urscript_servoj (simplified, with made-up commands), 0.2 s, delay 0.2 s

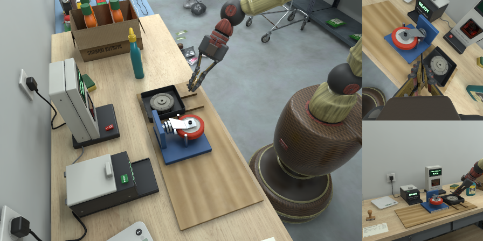R joints 24 -8 30 94 40 42 -98, 635 -136 132, 58 21 -79, 66 -68 31, 5. Torso joints 48. Camera 890 508 754, -19 -61 -77, -94 33 -3
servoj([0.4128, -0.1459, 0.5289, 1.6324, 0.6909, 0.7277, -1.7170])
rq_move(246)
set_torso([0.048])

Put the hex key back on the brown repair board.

servoj([0.4028, -0.1715, 0.6039, 1.6437, 0.5158, 0.6489, -2.2009])
rq_move(255)
